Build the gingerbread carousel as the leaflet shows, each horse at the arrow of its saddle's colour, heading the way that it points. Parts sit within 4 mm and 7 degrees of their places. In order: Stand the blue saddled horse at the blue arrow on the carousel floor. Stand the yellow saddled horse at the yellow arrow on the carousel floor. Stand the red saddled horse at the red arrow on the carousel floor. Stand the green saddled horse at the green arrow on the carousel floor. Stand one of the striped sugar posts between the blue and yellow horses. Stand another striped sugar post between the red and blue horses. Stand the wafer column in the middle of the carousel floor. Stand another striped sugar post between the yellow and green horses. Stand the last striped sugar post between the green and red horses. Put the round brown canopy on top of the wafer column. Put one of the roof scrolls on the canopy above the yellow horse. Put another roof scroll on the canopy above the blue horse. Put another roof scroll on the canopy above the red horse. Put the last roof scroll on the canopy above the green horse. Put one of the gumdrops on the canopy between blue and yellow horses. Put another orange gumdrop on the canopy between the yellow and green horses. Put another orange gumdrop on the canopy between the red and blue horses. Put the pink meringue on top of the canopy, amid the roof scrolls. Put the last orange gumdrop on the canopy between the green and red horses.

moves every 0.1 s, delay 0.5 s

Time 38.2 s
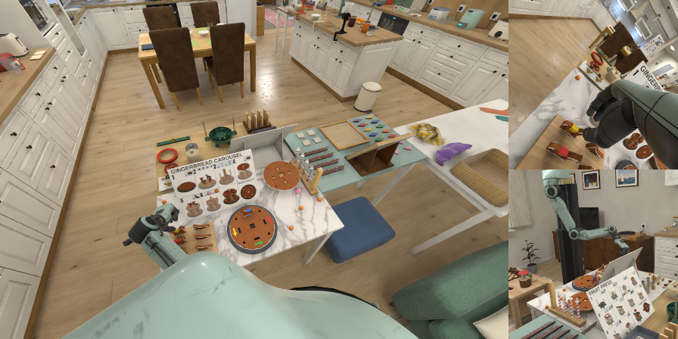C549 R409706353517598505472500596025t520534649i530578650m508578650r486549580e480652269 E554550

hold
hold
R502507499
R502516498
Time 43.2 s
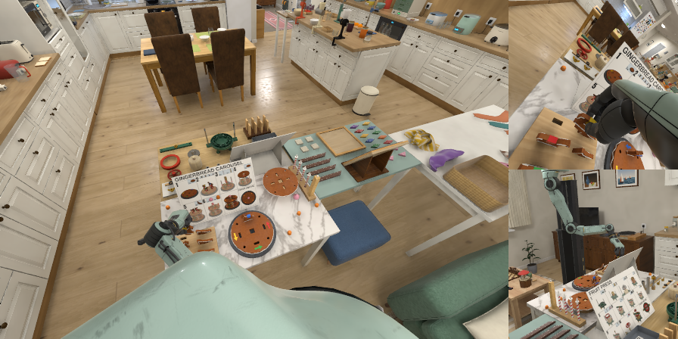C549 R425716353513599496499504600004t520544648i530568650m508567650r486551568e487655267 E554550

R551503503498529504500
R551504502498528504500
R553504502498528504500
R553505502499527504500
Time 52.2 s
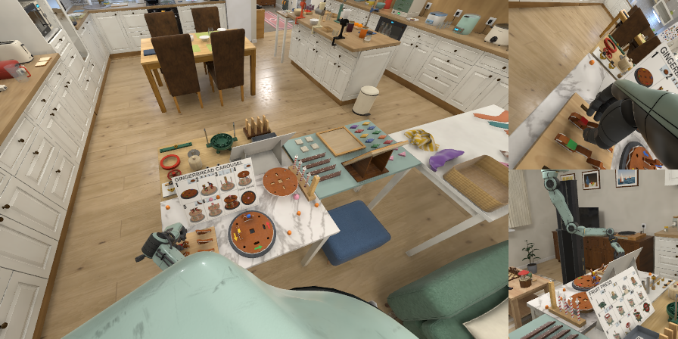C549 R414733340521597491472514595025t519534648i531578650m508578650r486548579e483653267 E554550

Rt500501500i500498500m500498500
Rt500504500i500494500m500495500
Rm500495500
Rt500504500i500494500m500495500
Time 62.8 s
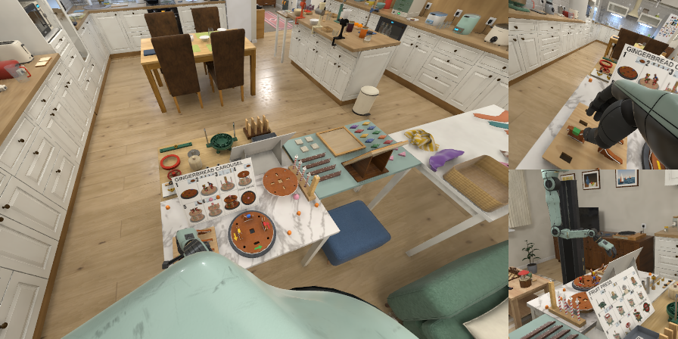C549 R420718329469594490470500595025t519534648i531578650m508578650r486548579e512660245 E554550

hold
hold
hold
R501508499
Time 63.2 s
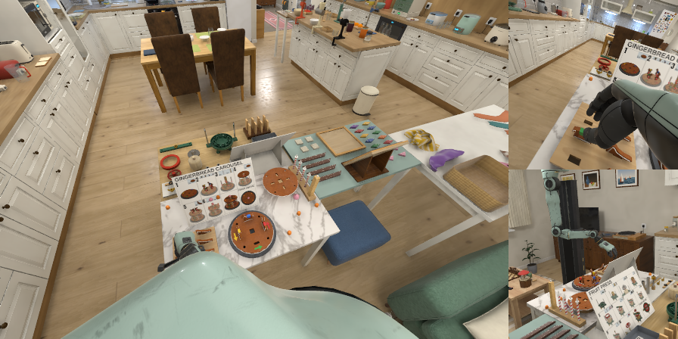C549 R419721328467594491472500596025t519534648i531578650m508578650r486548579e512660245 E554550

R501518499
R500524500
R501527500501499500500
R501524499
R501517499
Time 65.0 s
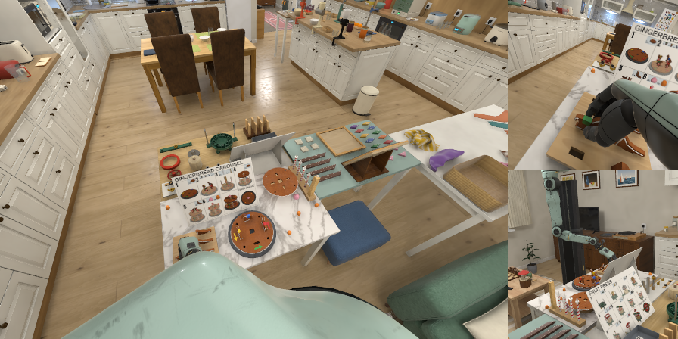C549 R419736328467594491471499596014t520539648i531571650m508572650r486548579e510660247 E554550

R501481500t503525491i497491496m499492495r500500496
R504471500t503525490i497488495m499489494
R509465501499500499500t503524491i497487495r500500497
R523464506498500497500r500500497
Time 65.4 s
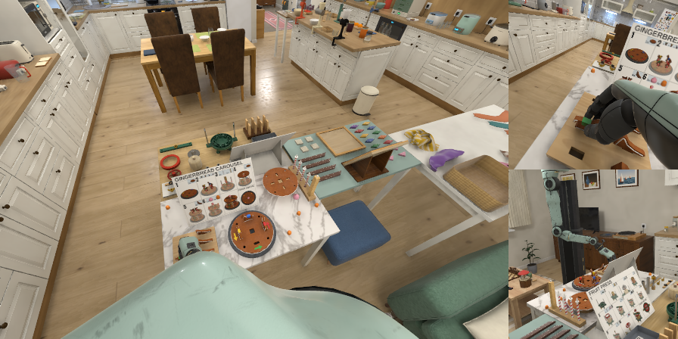C549 R419736328467594491471499596007t519539649i532565650m508567650r486548579e510660247 E554550

R539467510498500496500r500500497
R550476512497500496500r500501497
R556485513497499496500r500501497
R558492514497499496500
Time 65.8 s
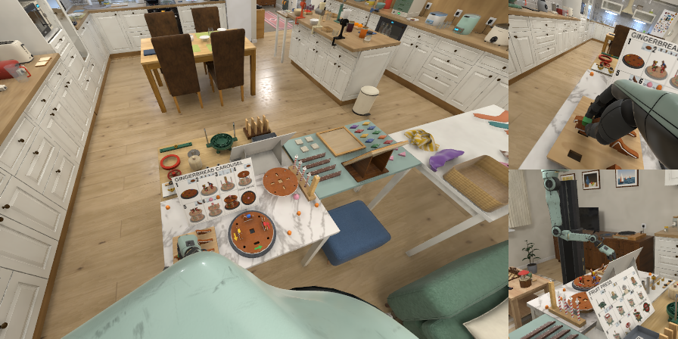C549 R420726328467594491472499596004t519543648i530566650m508567650r486548576e512660245 E554550

R558497515496500495500r500501497
R559500515496500494500
R559500515497499494500
R559501515497499495500r500502499
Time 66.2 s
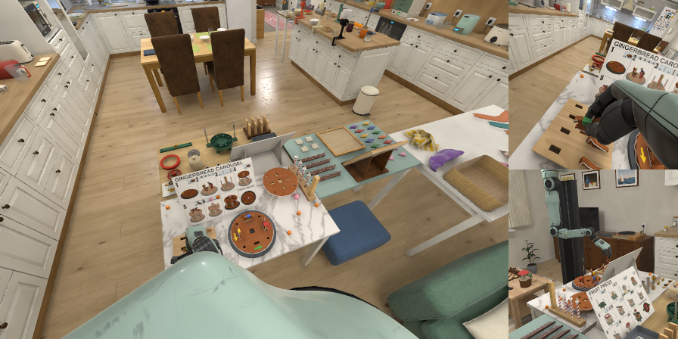C549 R438713333472595487472504596004t519543648i530566650m508567650r486549572e515660240 E554550

R559503515497499495500
R559506515497500495500
R558511514497500495500
R550519513497499495500
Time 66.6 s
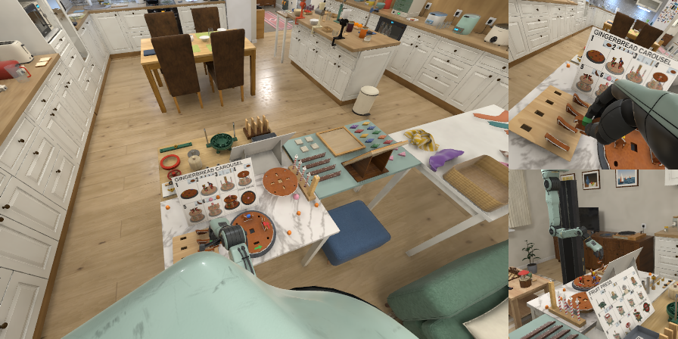C549 R465712339478596482471511595004t519543648i530566650m508567650r486550568e513660239 E554550

R541526510497499496500
R525525506498500497500
R510521502
R502512499
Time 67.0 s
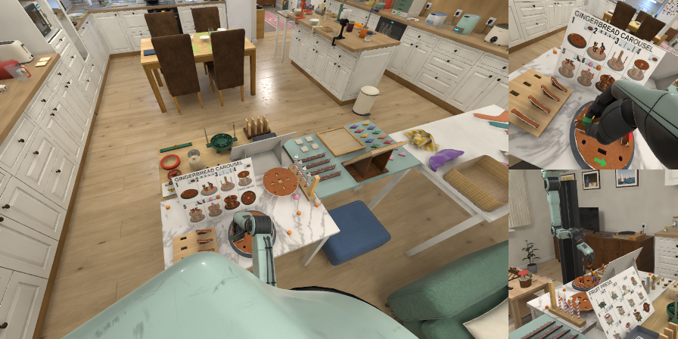C549 R491714346484596478471517594004t519543648i530566650m508567650r486552568e512660246 E554550

R501503499
hold
R501500499500500499500
hold
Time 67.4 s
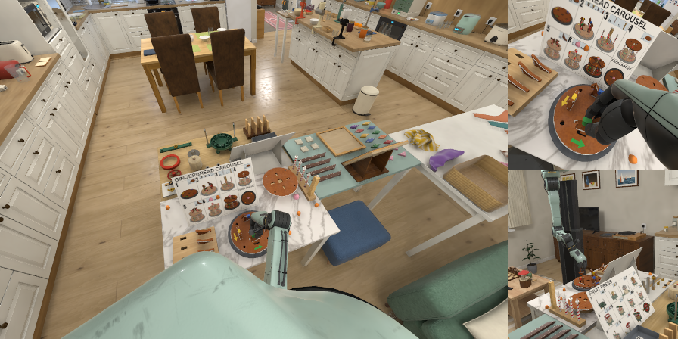C549 R505724349488596474471522593004t519543648i530566650m508567650r486552568e513660252 E554550

hold
hold
R499505500499502500500
R499510500497504500500
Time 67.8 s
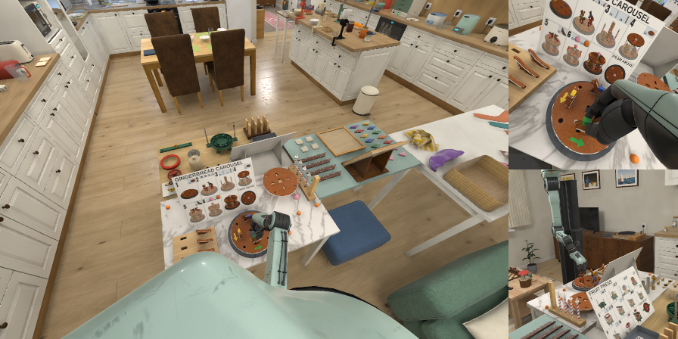C549 R506726349489596474472522593004t519543648i530566650m508567650r486552568e513660252 E554550

R499509500
R500505500
R500502499
R499501499
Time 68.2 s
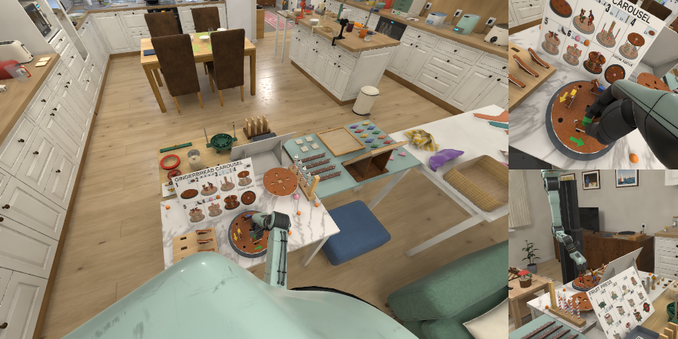C549 R505727349489596473473523593004t519543648i530566650m508567650r486552568e513660252 E554550

R497502500
R495501500501500501500
R497500498504500502500
R500500496507499504500
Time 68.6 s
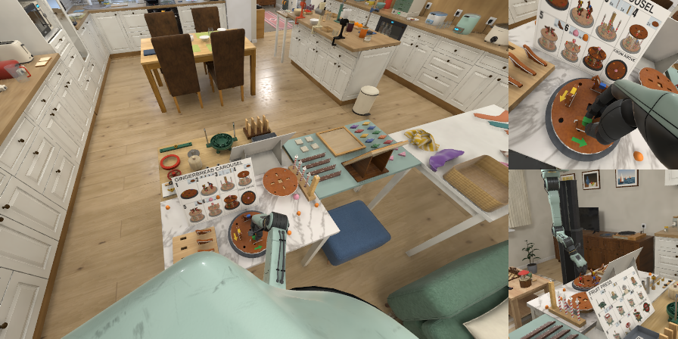C549 R505730349488595471475525594004t519543648i530566650m508567650r486552568e513660253 E554550

R503501493509499507500
R506502492510499510500
R508503493508499511500
R508504496506499511500
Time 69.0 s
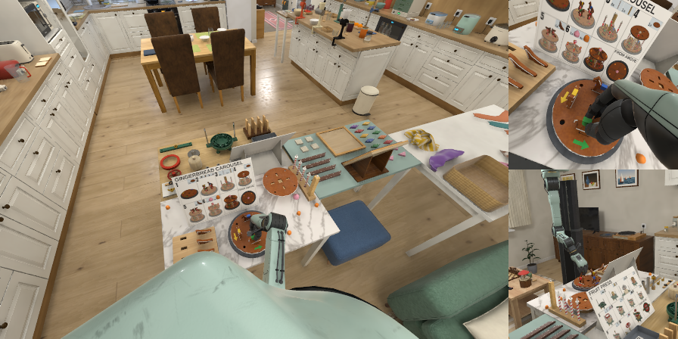C549 R503730349487596474475522594004t519543648i530566650m508567650r486552568e513660251 E554550

R507506497504499509500
R506507498502499506500
R504506498
R502504498
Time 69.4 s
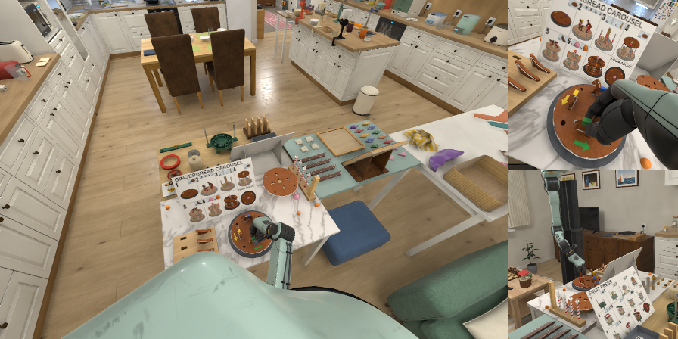C549 R505731348475596486471506595004t519543648i530566650m508567649r486552568e512660246 E554550

R501502498
hold
R501501499499500500500
hold
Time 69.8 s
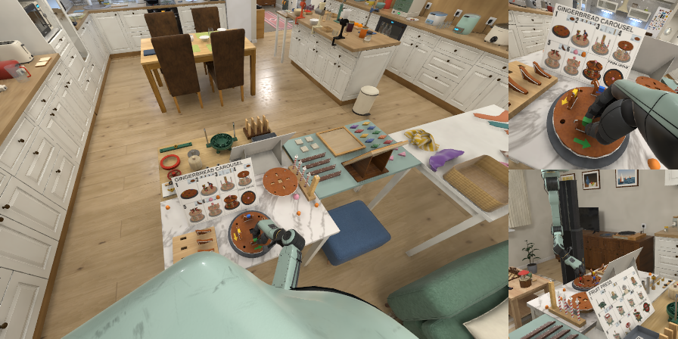C549 R507734347466593490469499595004t519543648i530566650m508567649r486552568e513660247 E554550

hold
hold
R501500499
hold
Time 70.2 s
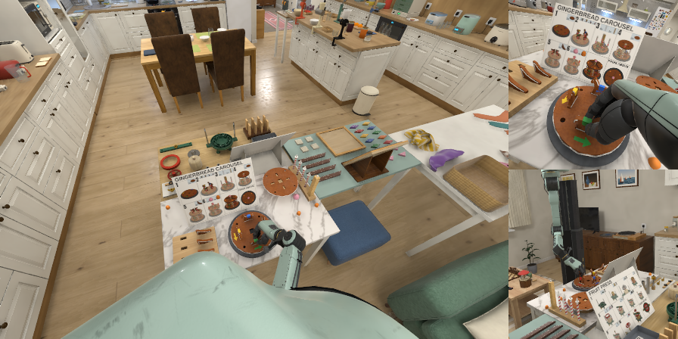C549 R507734347466593489469500595004t519543648i530566650m508567650r486552568e513660247 E554550

hold
hold
hold
hold
hold
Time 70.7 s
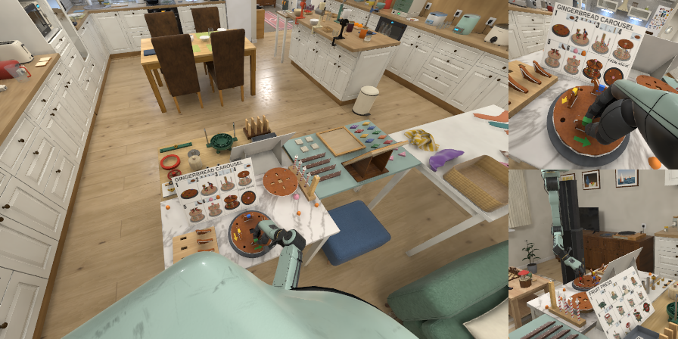C549 R507734347466593489469500595004t519543648i530566650m508567650r486552568e513660247 E554550

hold
Rt501516495i499491497m499492497
Rt500505499i500497499m500498499
Rt500499500i499500500m500501500
Ri499501500
Rm500501500
Rt500500499i500501500
Rt500497500i500503500m500503500
Rt500492500i500511500m500508500r500498504
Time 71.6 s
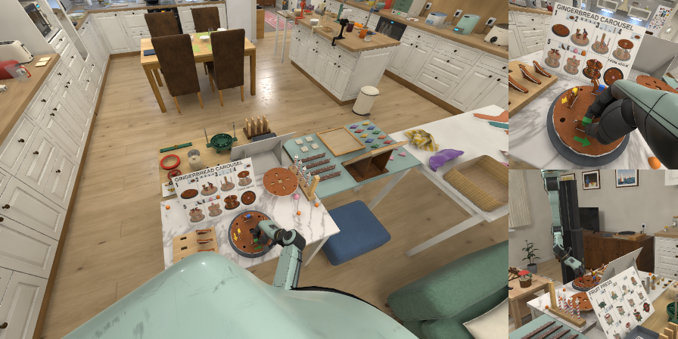C549 R507734347466593489469500595007t519542648i531567651m508568650r486552568e513660247 E554550

Rt500492500i500510499m500508499r500499506
Rt500496501m500506500r500499506
Rr500499506
Rr500498505
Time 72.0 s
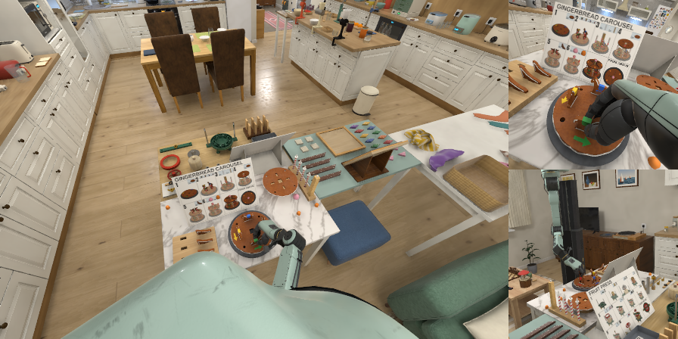C549 R507734347466593489469500595010t519540648i530569651m508570650r486552568e513660247 E554550

R500498499r500498504
R500492499
R500484499
R500476499r500500501
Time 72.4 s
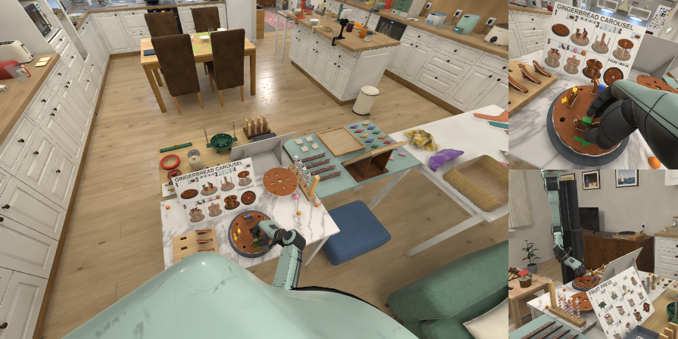C549 R507734347466593489469500595026t519533649i530578650m508578650r486550575e513660247 E554550

R500472499
R500476499
R500484499
R501493499
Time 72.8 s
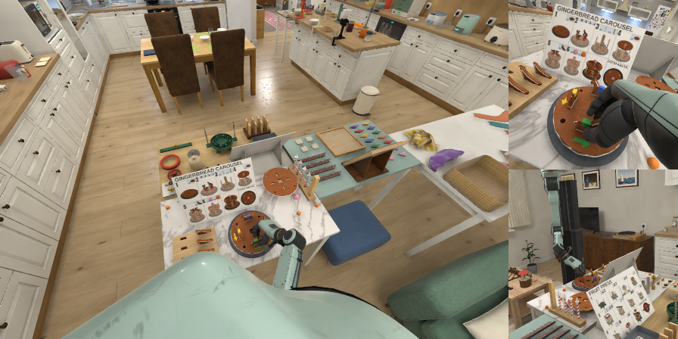C549 R507730347466593489469500595026t519533649i530579650m508578650r486548579e512660246 E554550

hold
hold
R500498501
R501492506501502499500t500497500i501503501m500504500
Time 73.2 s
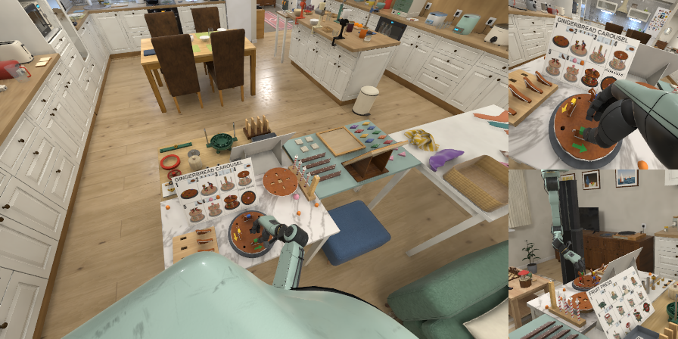C549 R507720347466593489470500595026t519533649i530579650m508578650r486548580e512660244 E554550

R502486514502505498500t500496500i501504501
R503485529502508496500i500503500
R505487543502511495500
R505491550502513494500
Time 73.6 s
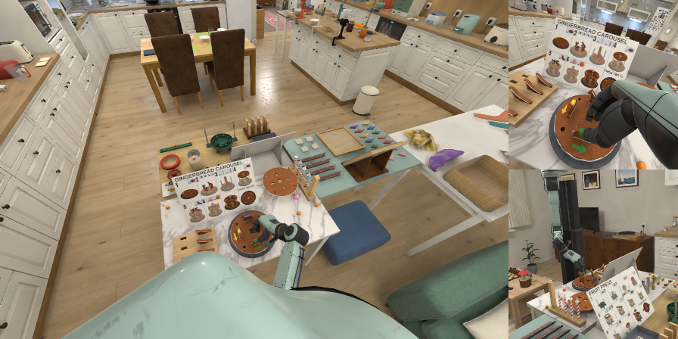C549 R507720347466593489469500595026t519533649i530579650m508578650r486548580e512660245 E554550

R505496548502513494500
R503501535502509496500
R502505520502505497500
R502504508
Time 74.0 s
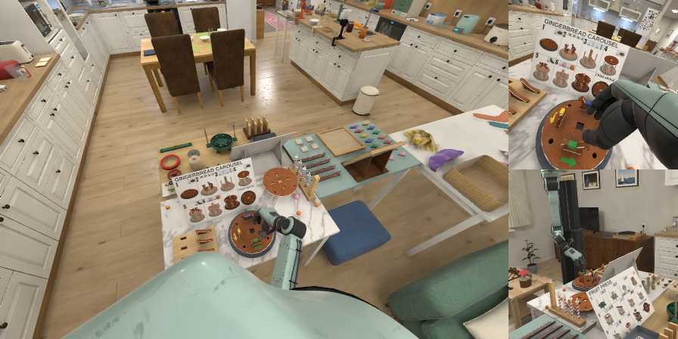C549 R509714360470595495481499598033t519530649i531582650m508582650r486548580e514660251 E554550

R501502500501501499500
R501500499
hold
hold
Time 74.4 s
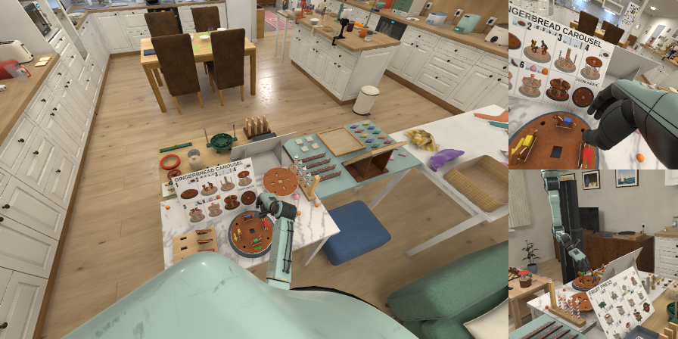C549 R511714376476597500495499600034t519530649i530582650m508582650r486548580e515659261 E554550

B506500500
B515500500
B526500504
B535500507
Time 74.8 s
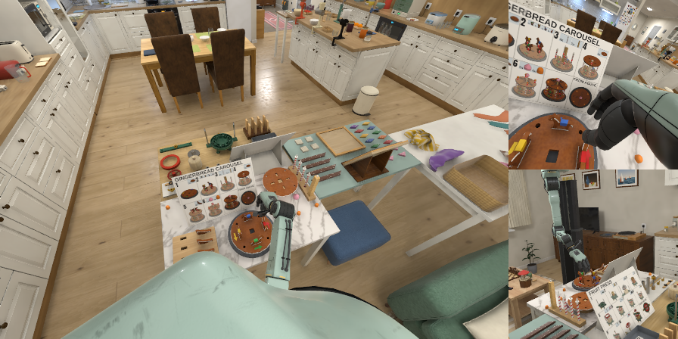C549 R511715377477597501495498600034t519530649i530582650m508582650r486548580e515659262 E554550

B544501509
B550501510
B554502508
B556502507
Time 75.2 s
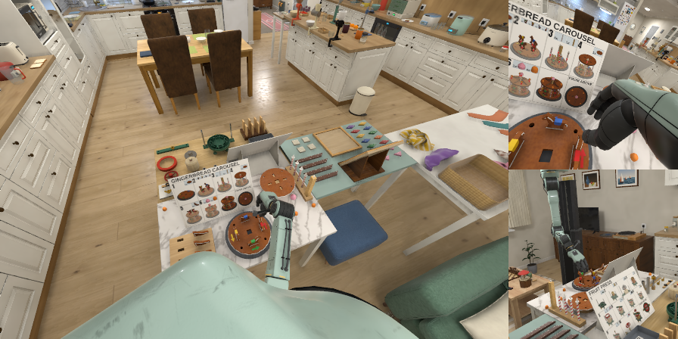C549 R511714378477597502495497600034t519530649i530582650m508582650r486548580e515659264 E554550

B556502504
B554502503
B551502502
B545502501
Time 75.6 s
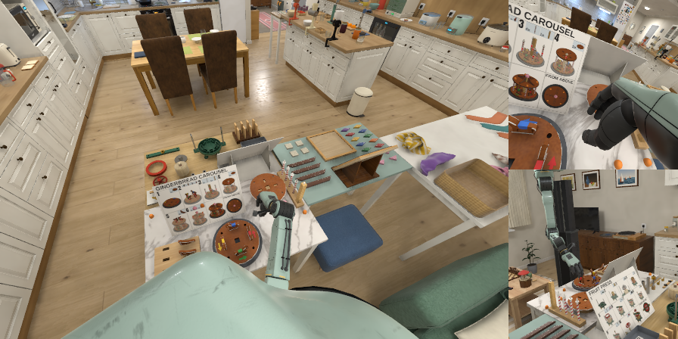C549 R510715378477597501495498600034t519530649i530582650m508582650r486548580e515659262 E554550

B536502499
B527501497
B517501497
hold
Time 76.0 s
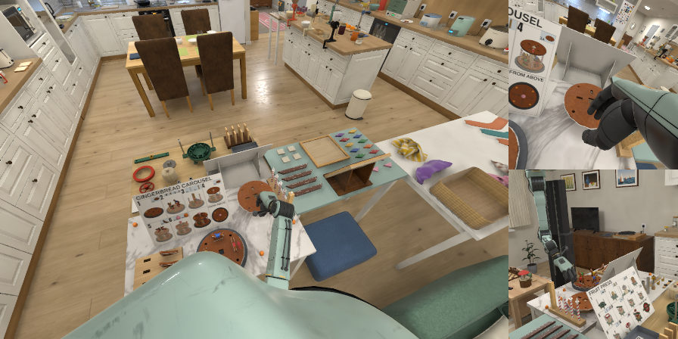C549 R510715377477597501495498600034t519530649i530582650m508582650r486548580e514659262 E554550

hold
hold
hold
hold
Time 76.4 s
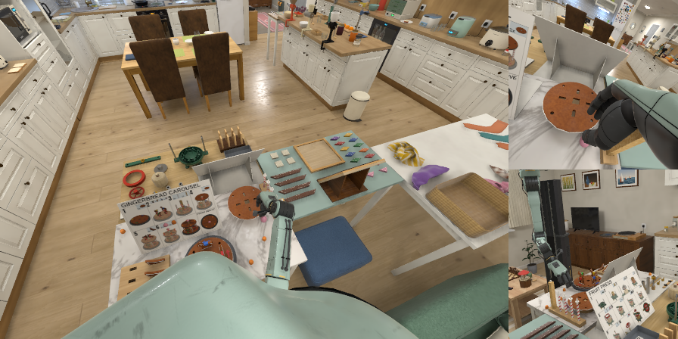C549 R510715377477597501495498600034t519530649i530582650m508582650r486548580e514659262 E554550

hold
hold
hold
B500500500
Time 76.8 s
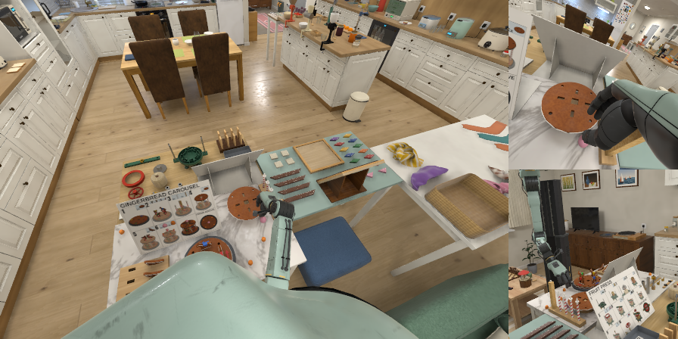C549 R511715378477597501495498600034t519530649i530582650m508582650r486548580e515659263 E554550

R500499500
Re500505500
Re500510500
Re500513500
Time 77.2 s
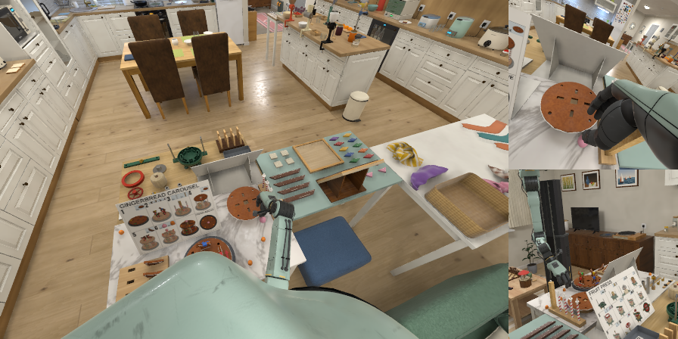C549 R510715378477597501495498600034t519530649i530582650m508582650r486548580e514659262 E554550

Re500514501
Re500516501
Re500518502
Re500519502
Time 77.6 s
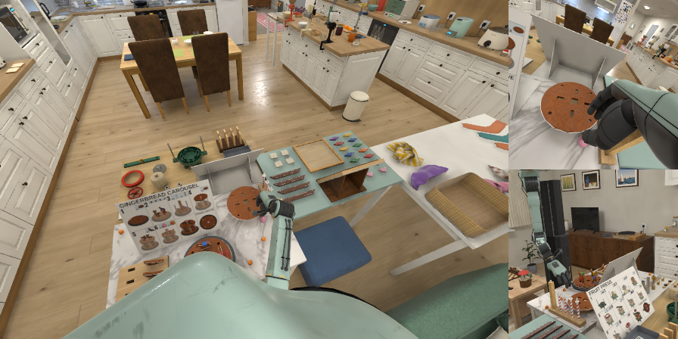C549 R510712378477597501495498600034t519530649i530582650m508582650r486548580e514659262 E554550

Re501519503
Re501519504
Re501519504
Re501517504
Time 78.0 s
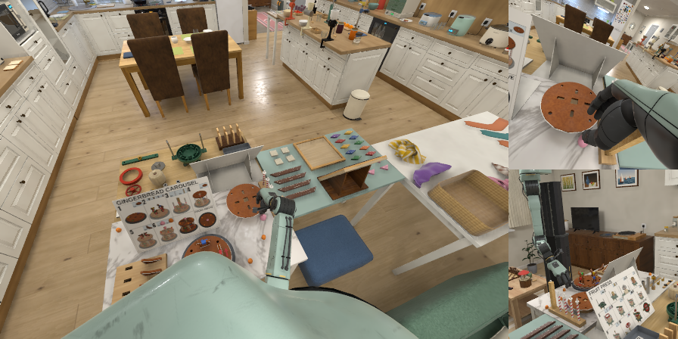C549 R510705378477597501496498600034t519530649i530582650m508582650r486548580e514659263 E554550

Re501515504
Re501512503
R500501500e501510503
Re500506502
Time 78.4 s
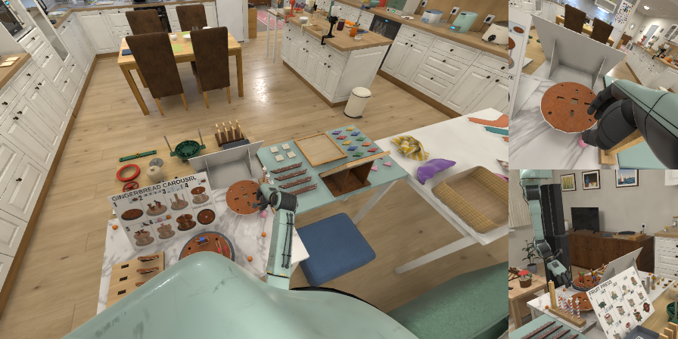C549 R510696378477597501496497600034t519530649i530582650m508582650r486548580e515659264 E554550

hold
hold
hold
R501493506500502499500
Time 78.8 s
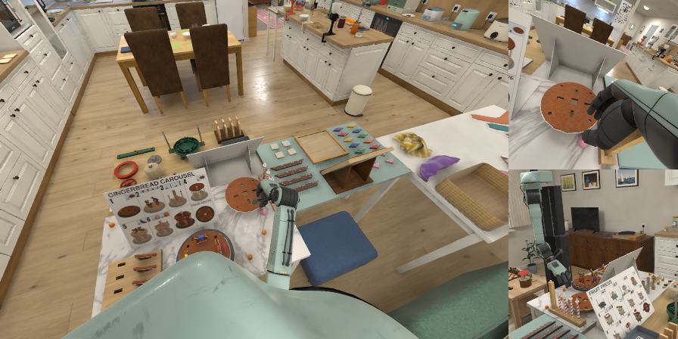C549 R510690378477597501496498600034t519530649i530582650m508582650r486548580e515658265 E554550

R502486515500504498500
R502484531500508496500
R503486545500511495500
R505486555499514493500
R505488560499516492500
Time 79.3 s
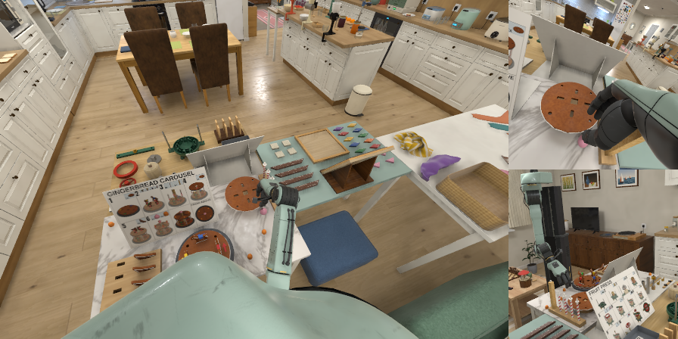C549 R510690378477597501496498600034t519530649i530582650m508582650r486548580e515658266 E554550

R504489558499515492500
R504490553498514493500
R504491548499512494500
R504494543499510495500
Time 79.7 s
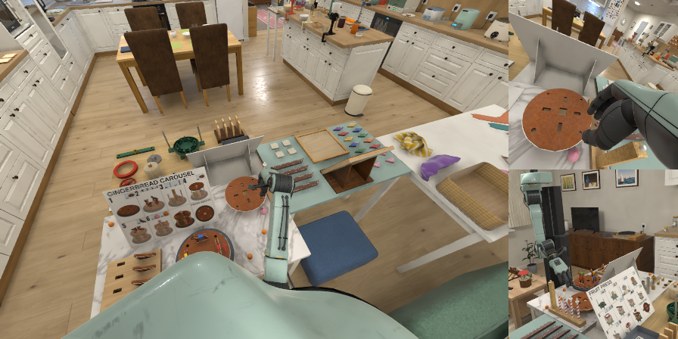C549 R512683394484599503510498600034t519530649i530582650m508582650r486548580e515653283 E554550

R504498537499509496500
R503505526500506497500
R501511514500503498500
R501509505
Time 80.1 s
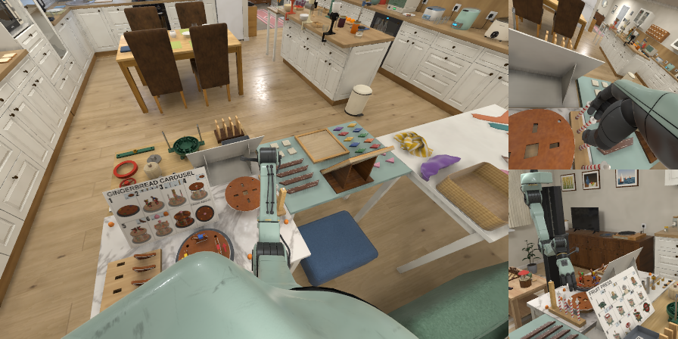C549 R515678419495600502531500595034t519530649i530582650m508582650r486548580e512640307 E554550

hold
hold
R500500500
hold
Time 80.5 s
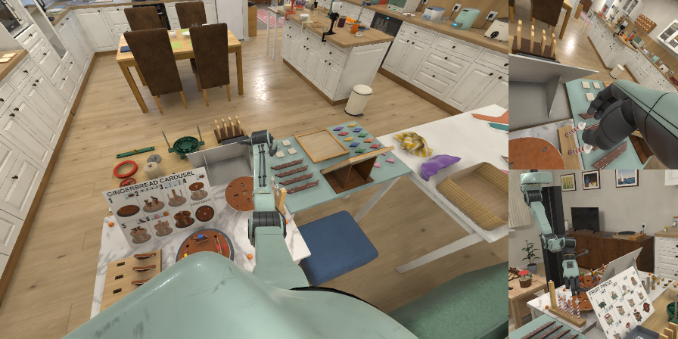C549 R517679433500600499542501591034t519530649i530582650m508582650r486548580e510630318 E554550

hold
hold
R500509499
R500520499501501501500
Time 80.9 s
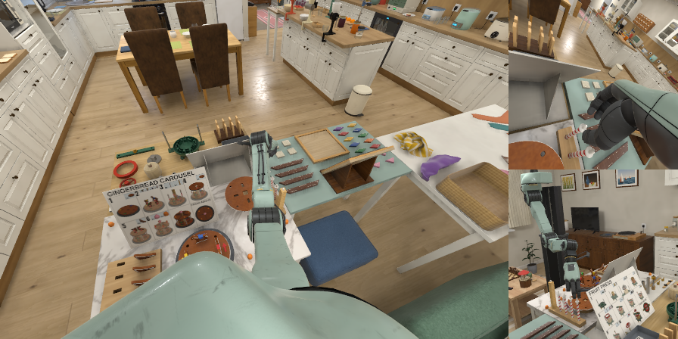C549 R517681434500600500542500591034t519530649i530582650m508582650r486548580e510630319 E554550

R501528499
R501531499
R501528499
R500520499
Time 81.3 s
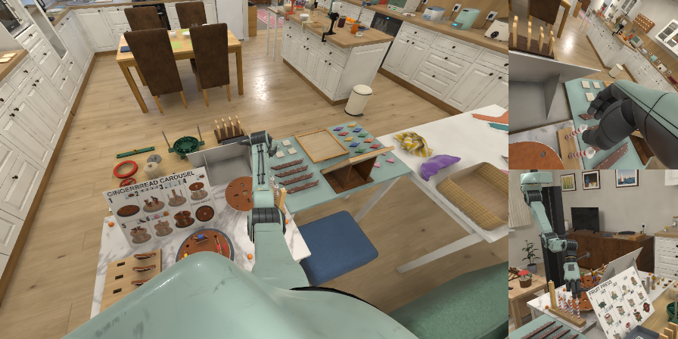C549 R517681434500600500542500591034t519530649i530582650m508582650r486548580e510630319 E554550

R500510499
hold
hold
hold
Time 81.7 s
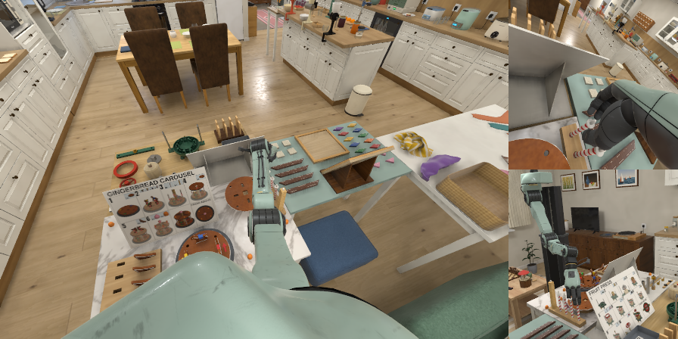C549 R517694433499600500543500590034t519530649i530582650m508582650r486548580e510630318 E554550

Rt500506500i500497500m500496500
Rt500507500i500495500m500495500
Rt500507500m500495500
Rt500506500i500495500m500495500
